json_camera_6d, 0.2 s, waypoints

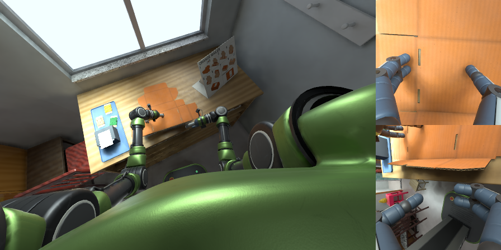R 5 11 865, -69 31 66, 65 -15 75, 48, tips 0 -33 129, 12 32 131, -12 32 131. L -248 -48 950, -13 14 98, 95 -27 16, 97, tips 0 58 145, 12 -56 147, -12 -57 147. Base. Camera 1646, 0 -41 -91
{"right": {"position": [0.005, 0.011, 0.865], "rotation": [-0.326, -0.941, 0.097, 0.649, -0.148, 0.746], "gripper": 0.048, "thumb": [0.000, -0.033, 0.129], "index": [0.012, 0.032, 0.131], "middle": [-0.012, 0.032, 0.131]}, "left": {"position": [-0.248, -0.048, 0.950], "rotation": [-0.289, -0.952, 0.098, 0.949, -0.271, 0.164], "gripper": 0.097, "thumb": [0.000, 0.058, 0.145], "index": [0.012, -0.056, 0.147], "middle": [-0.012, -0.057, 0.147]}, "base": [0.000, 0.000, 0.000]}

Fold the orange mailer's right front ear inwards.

{"right": {"position": [-0.001, -0.001, 0.893], "rotation": [-0.328, -0.939, 0.098, 0.653, -0.151, 0.742], "gripper": 0.048, "thumb": [0.000, -0.033, 0.130], "index": [0.012, 0.032, 0.130], "middle": [-0.012, 0.032, 0.130]}, "left": {"position": [-0.249, -0.040, 0.958], "rotation": [-0.273, -0.956, 0.110, 0.952, -0.252, 0.174], "gripper": 0.082, "thumb": [0.000, 0.055, 0.147], "index": [0.012, -0.057, 0.146], "middle": [-0.012, -0.053, 0.148]}, "base": [0.000, 0.000, 0.000]}
